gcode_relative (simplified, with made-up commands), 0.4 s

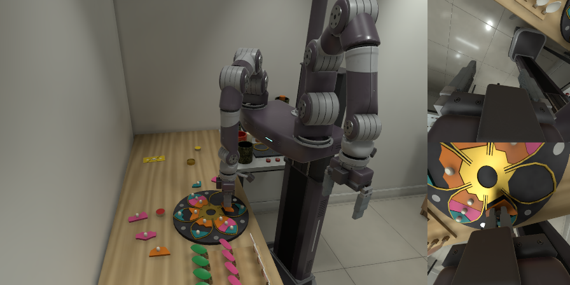R 290 24 861, 0 0 -100, -42 -91 0, 12. L 141 408 1097, 0 0 -100, 0 -100 0, 94. Base. Camera 705 793 1574, -37 -81 -45, -91 42 0

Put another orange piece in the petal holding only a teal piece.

T1 G91 G1 X-0.3 Y-0.3 Z-2.4 A0.0 B0.0 C-0.3 S7.7
